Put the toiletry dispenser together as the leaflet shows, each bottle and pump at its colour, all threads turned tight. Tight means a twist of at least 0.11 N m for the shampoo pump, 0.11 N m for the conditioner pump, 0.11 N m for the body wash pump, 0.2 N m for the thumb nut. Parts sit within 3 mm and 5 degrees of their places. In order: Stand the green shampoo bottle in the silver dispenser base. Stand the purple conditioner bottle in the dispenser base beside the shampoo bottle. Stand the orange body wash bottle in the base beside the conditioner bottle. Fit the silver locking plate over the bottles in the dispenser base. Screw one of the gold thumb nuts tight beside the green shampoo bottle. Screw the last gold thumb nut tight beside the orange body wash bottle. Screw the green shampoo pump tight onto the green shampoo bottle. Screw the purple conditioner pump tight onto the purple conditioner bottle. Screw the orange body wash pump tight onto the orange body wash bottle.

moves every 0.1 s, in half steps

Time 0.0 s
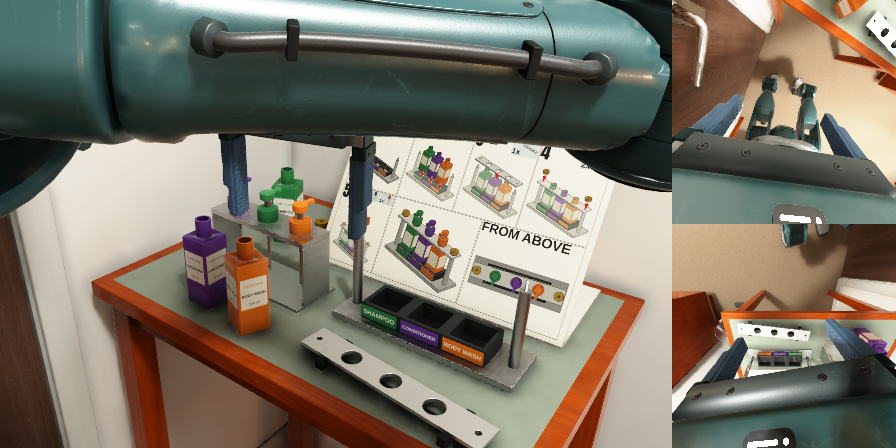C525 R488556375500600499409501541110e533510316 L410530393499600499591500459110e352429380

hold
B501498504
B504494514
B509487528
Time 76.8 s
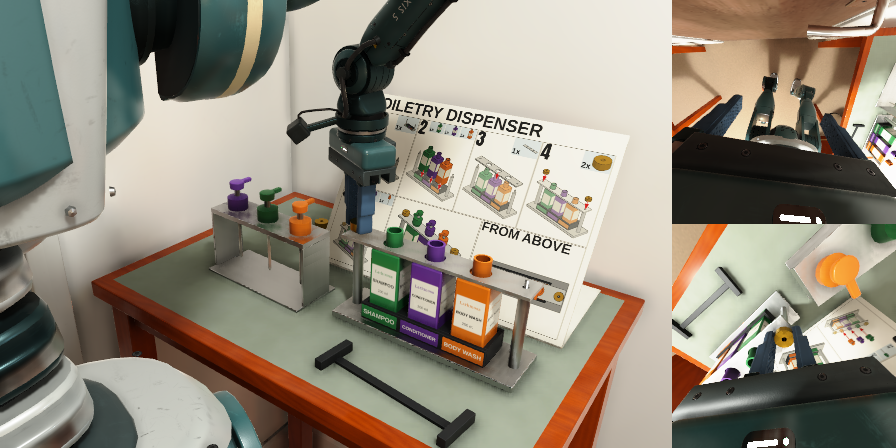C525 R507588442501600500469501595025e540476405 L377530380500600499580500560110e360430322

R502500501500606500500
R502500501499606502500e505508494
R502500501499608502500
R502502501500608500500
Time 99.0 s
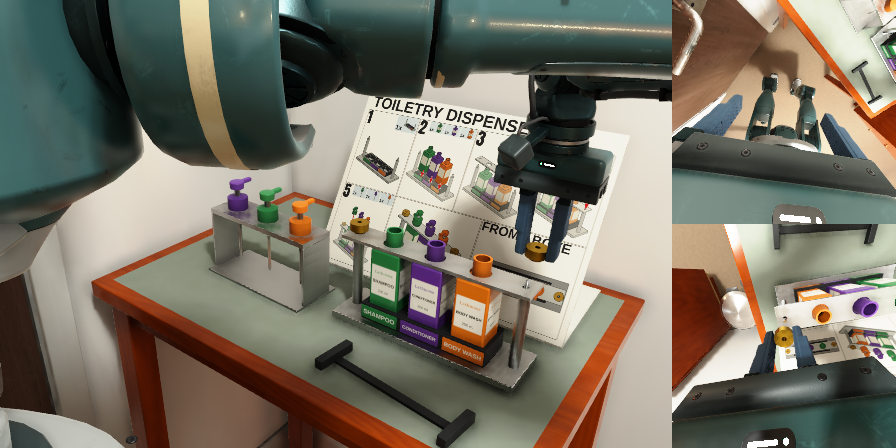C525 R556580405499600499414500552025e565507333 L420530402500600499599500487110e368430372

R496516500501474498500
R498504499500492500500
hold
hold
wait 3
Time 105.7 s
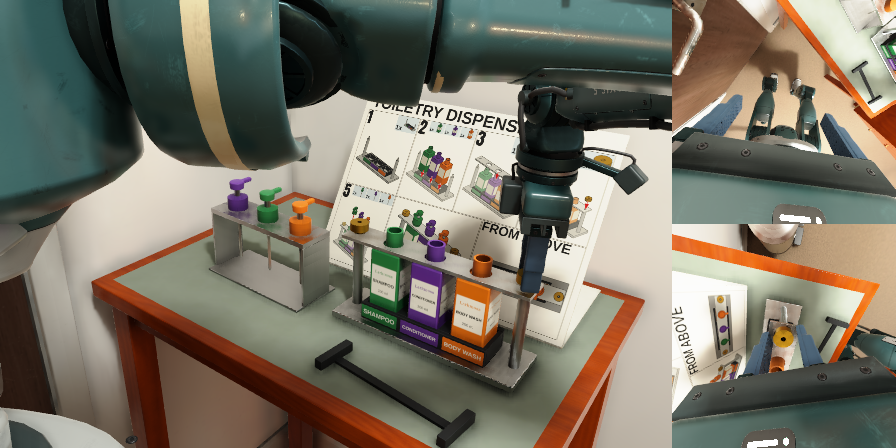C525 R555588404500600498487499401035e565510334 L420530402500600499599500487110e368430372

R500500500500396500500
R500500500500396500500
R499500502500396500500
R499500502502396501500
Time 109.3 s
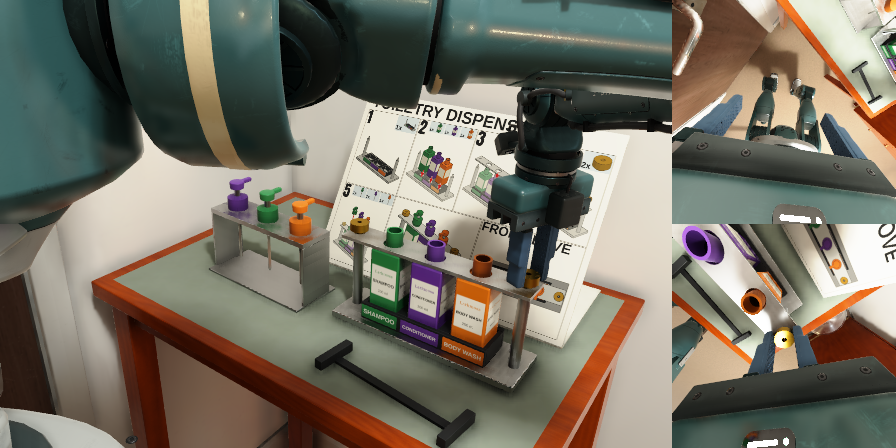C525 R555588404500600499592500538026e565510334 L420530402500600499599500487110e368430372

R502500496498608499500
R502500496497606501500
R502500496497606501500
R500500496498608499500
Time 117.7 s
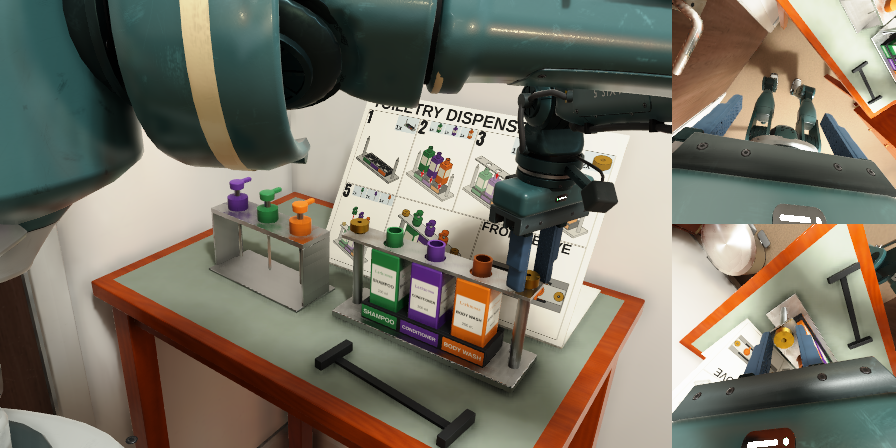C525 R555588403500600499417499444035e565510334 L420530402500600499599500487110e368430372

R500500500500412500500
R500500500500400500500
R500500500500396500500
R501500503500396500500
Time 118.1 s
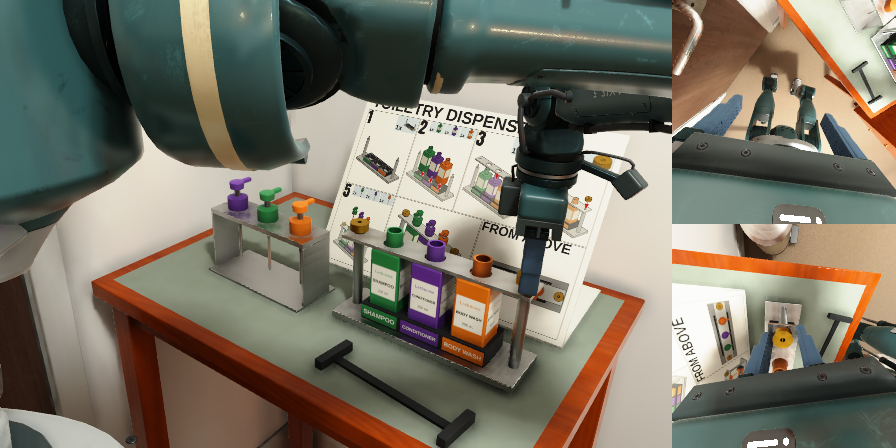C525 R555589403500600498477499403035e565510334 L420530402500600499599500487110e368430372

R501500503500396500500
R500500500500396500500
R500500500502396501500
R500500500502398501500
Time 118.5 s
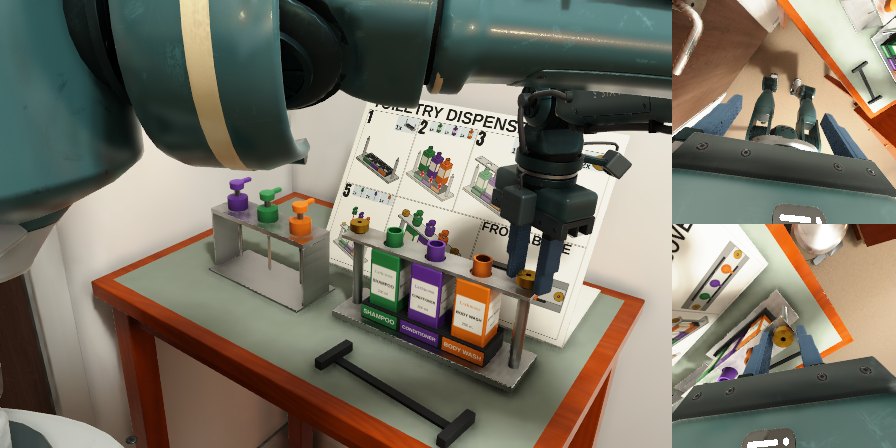C525 R555589404500600499552499415035e565510334 L420530402500600499599500487110e368430372

R500500500500396500500
R499500502500396500500
R499500502500396500500
R500500500500396500500
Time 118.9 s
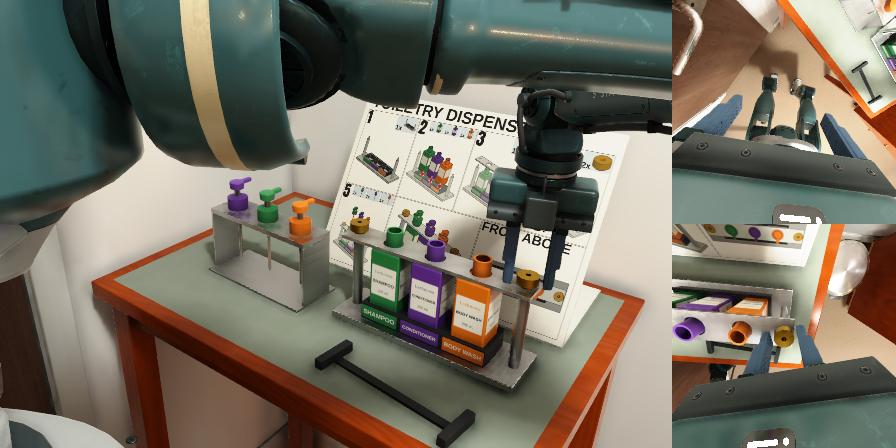C525 R555589404500600499597499476035e565510334 L420530402500600499599500487110e368430372

R501500498500396500500
R498500499500398500500
R498500499500398500500
R500500500500396500500
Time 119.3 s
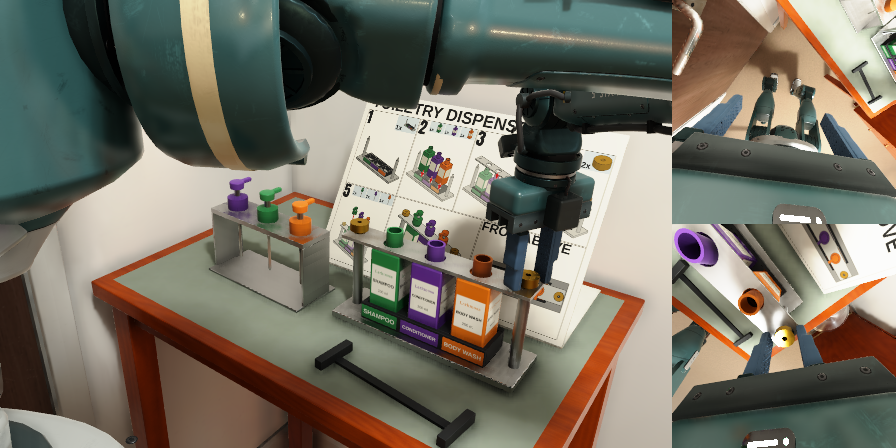C525 R555589404500600498586500551035e565511334 L420530402500600499599500487110e368430372

R500500500500396500500
R500500500500396500500
R498500499500396500500
R500500500499396502500
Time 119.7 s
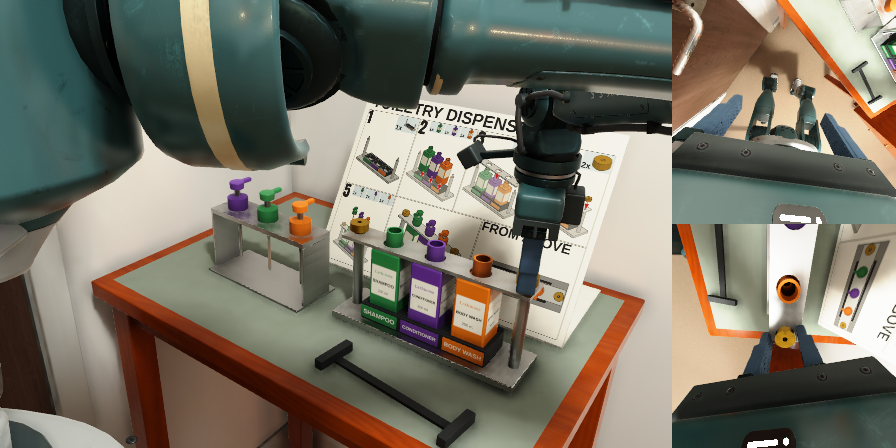C525 R555589404501600498525501597035e565511334 L420530402500600499599500487110e368430372

R501500498499398502500
R501500498502396501500
R500500500502396501500
R500500500500396500500
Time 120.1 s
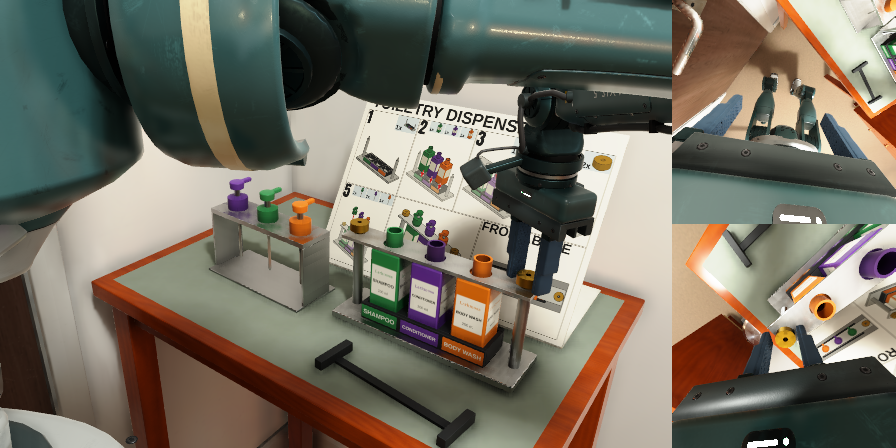C525 R555589404500600499450501587035e565510334 L420530402500600499599500487110e368430372

R500500500500402500486
R500500500500428500500
R500500500500460500500
hold
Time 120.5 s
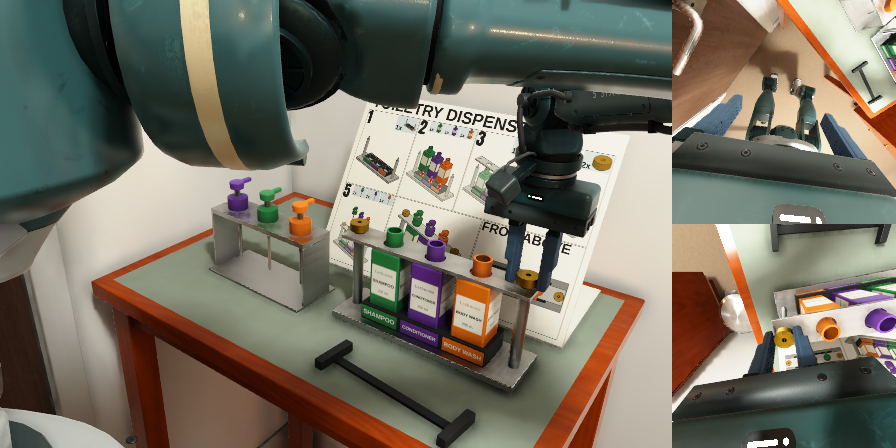C525 R555589404500600499417501556026e565510334 L420530402500600499599500487110e368430372

R501500498500510500500
R501500498500550500493
R501500498500588500504
R501500498498606499500
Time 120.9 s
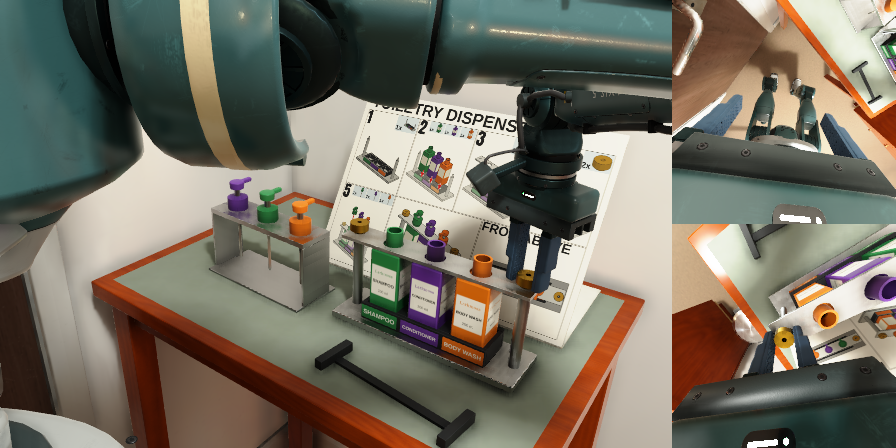C525 R555589404500600499449501586026e565510334 L420530402500600499599500487110e368430372

R501500498498610499500
R501500498500608500500
R501500498498608499500
R501500498498610499500
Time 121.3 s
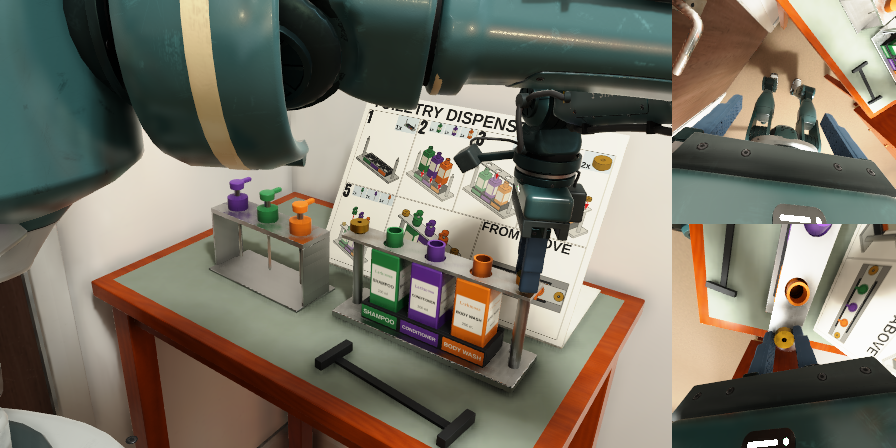C525 R554589404500600499527501596026e565511334 L420530402500600499599500487110e368430372

R502500496500610500500e503492504
R502500496500608500500
R502500496498608499500
R502500496497610501500
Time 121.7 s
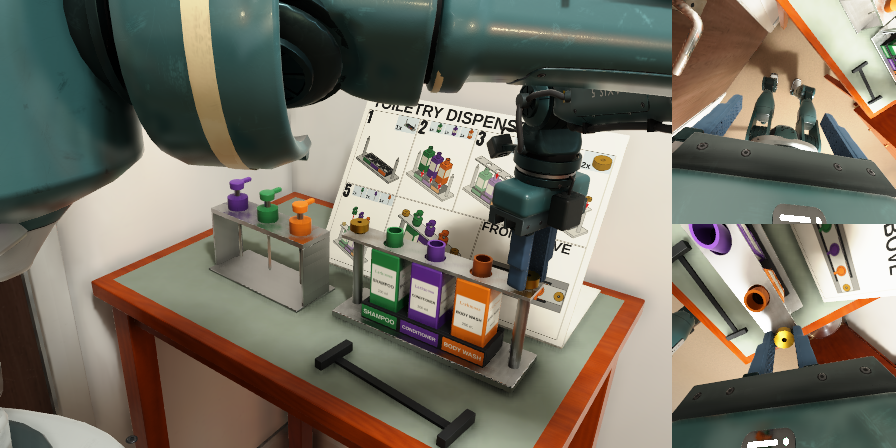C525 R555589404500600499588500548026e565510334 L420530402500600499599500487110e368430372

R502500496497608501500
R502500496498608499500
R502500496498610499500
R502500496498610499500
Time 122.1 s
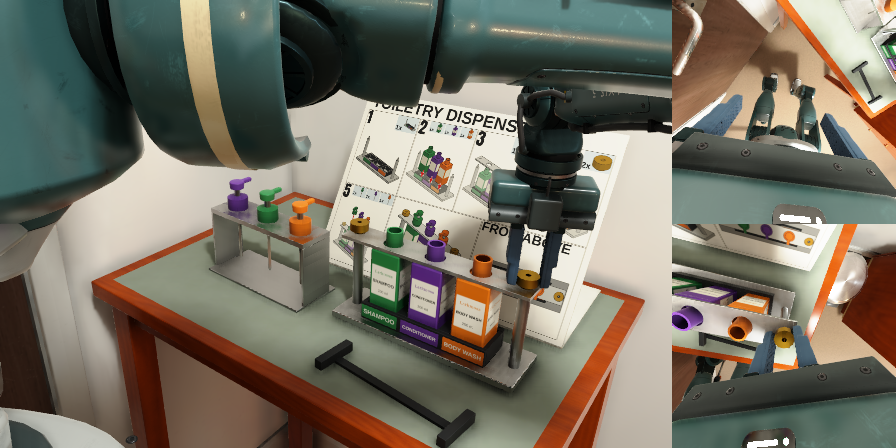C525 R555589404500600499595499470026e565510334 L420530402500600499599500487110e368430372

R500500496498608499500
R500500496500608500500
R500502496499608502500
R500502496497608501500
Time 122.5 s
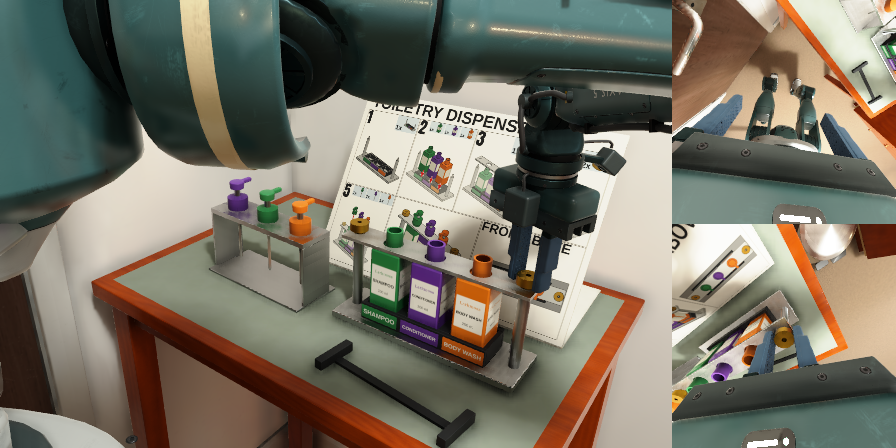C525 R555589404500600499545499411026e565510334 L420530402500600499599500487110e368430372

R500502496497608501500
R500502496498608499500
R500502496498608499500
R500502496499610502500
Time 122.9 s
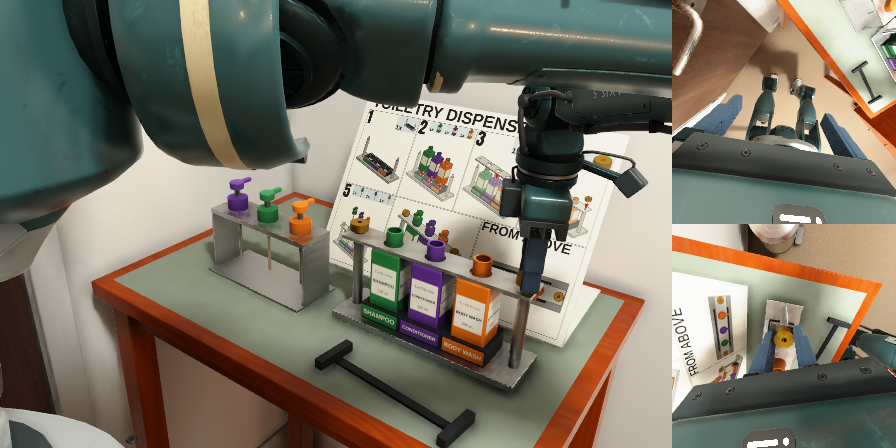C525 R555589404501600499467499406026e565510334 L420530402500600499599500487110e368430372

R499502497499610502500
R499502497497608501500
R499502497497600501500
R499502497498562499500
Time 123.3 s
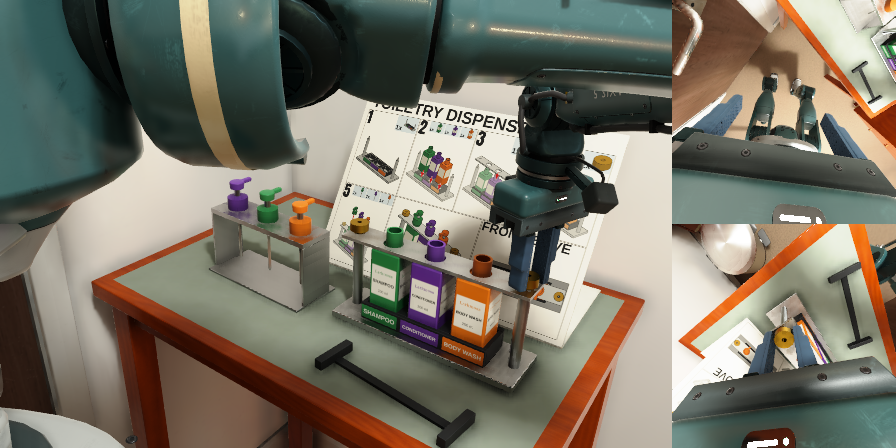C525 R555589404500600499411500454026e565510334 L420530402500600499599500487110e368430372

R499502497500522500500
hold
hold
R500500500500500500500
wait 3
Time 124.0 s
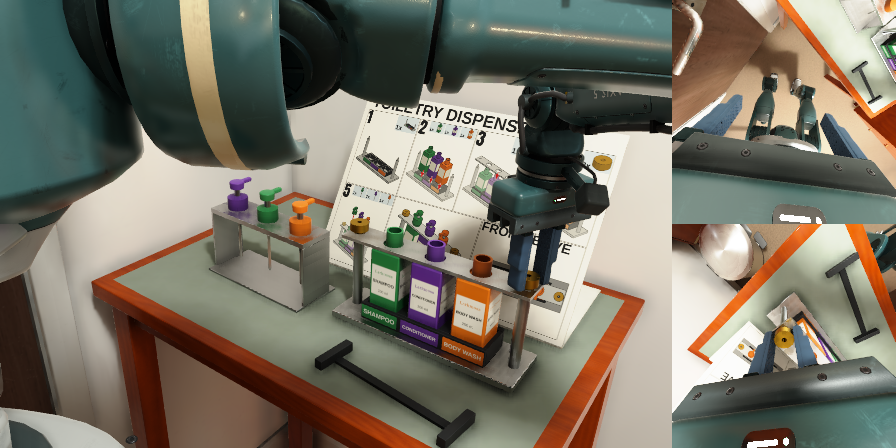C525 R555589404500600499409500458026e565510334 L420530402500600499599500487110e368430372

R500500500498488499510
R501500498498470499509
R500500500500440500500
R500500500500412500500
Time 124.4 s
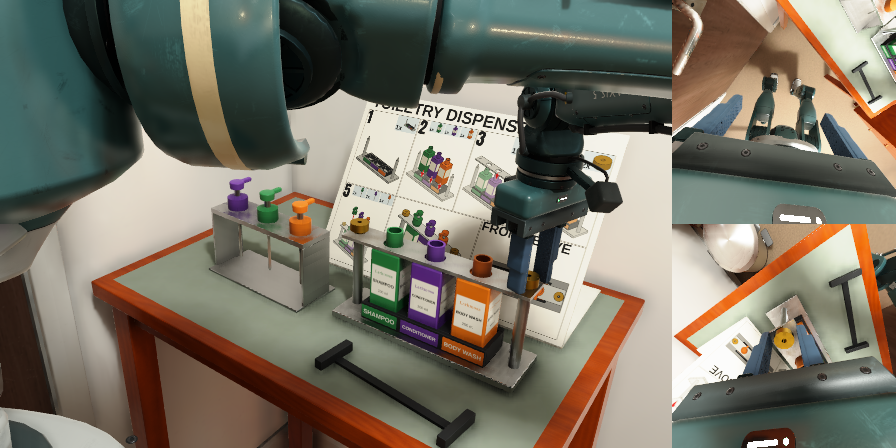C525 R555589403501600499422500437035e565510334 L420530402500600499599500487110e368430372

R499500502500400500500
R499500502499396502500
R500500500499396502500
R500500500502396501500
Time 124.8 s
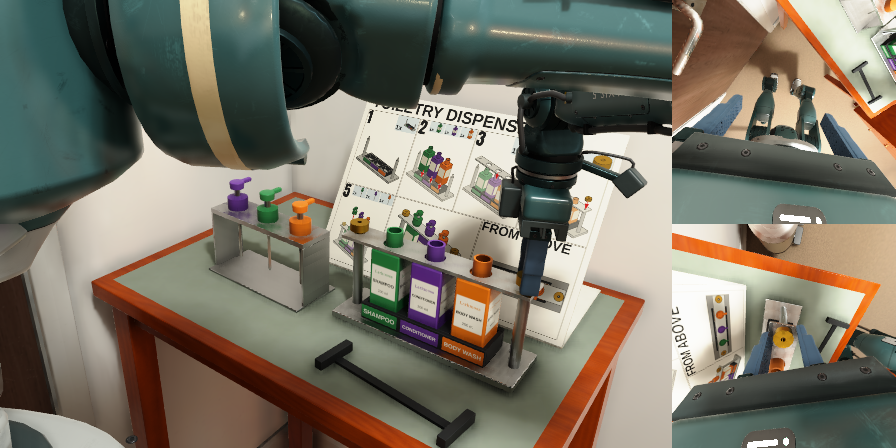C525 R555589404500600498487498401035e565511334 L420530402500600499599500487110e368430372

R502500501502398501500
R502500501500398500500
R500500500501396498500
R500500500501396498500
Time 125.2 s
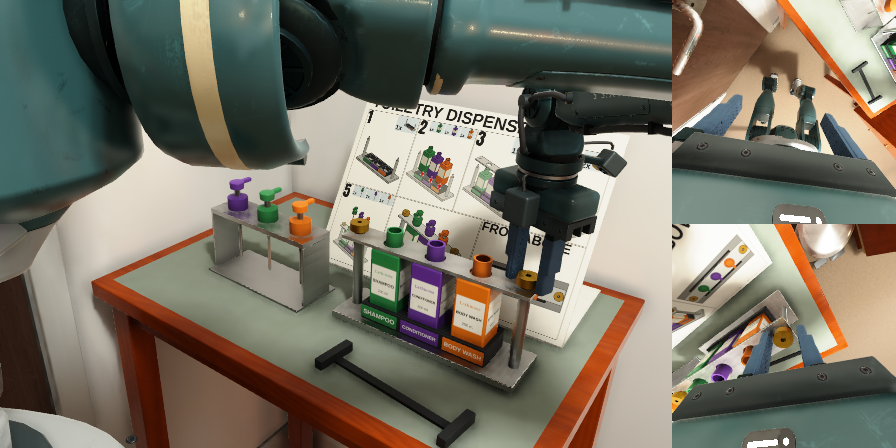C525 R555589404500600498560499420035e565511334 L420530402500600499599500487110e368430372

R500500500500396500500
R497500501499396502500
R497500501500396500500
R500500500502396501500
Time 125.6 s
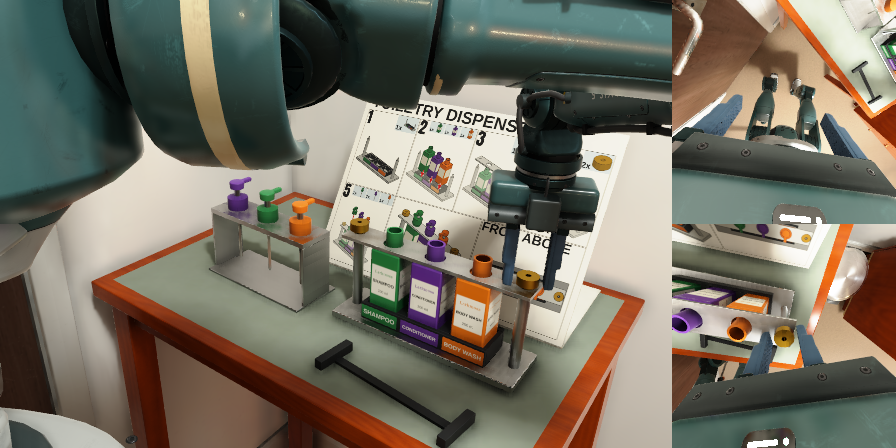C525 R555589404501600498599499486035e565511334 L420530402500600499599500487110e368430372

R500500500502396501500
R500500500500396500500
R500500500500396500500
R500500500500398500500
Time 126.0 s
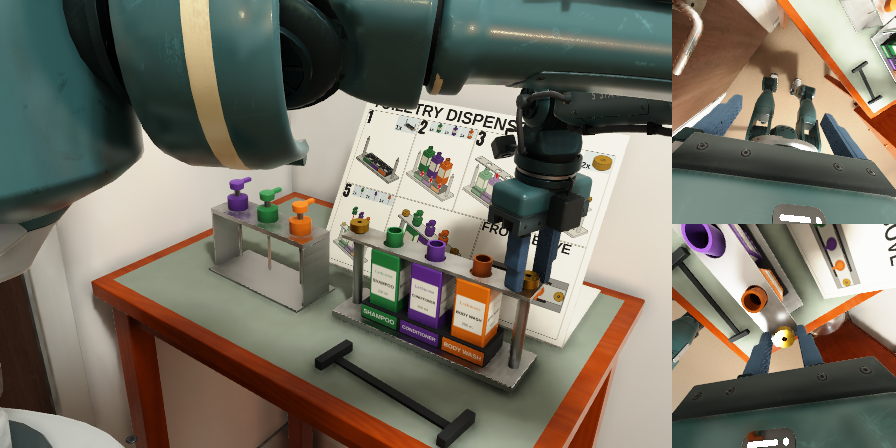C525 R555589404500600499580501559035e565511334 L420530402500600499599500487110e368430372

R499500497500396500500
R499500497500396500500
R500500500500396500500
R500500500500396500500
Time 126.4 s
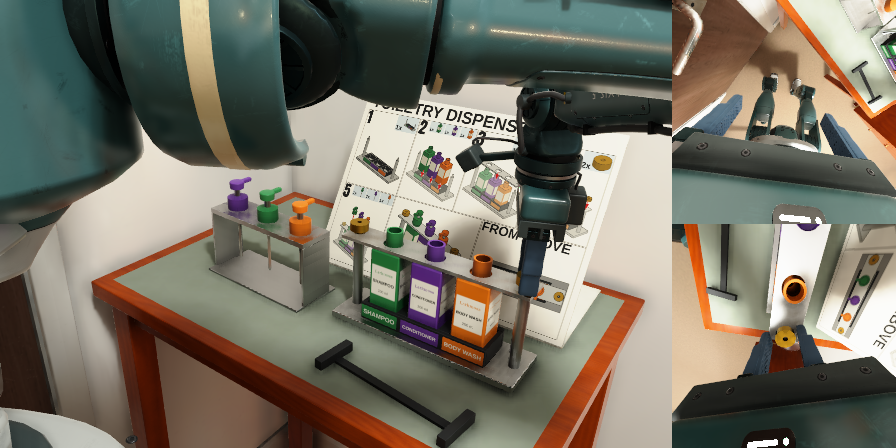C525 R555589404500600499515501599035e565511334 L420530402500600499599500487110e368430372

R500500500500398500500
R500500500500398500500
R500500500500396500500
R500500500500400500480
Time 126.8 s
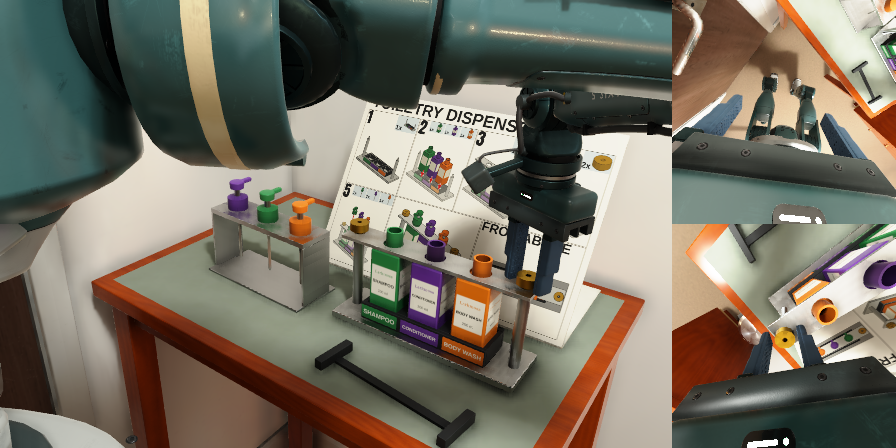C525 R555589404501600499442501581035e565511334 L420530402500600499599500487110e368430372

R501500498500428500500
R501500498500460500500
hold
R501500498500510500500
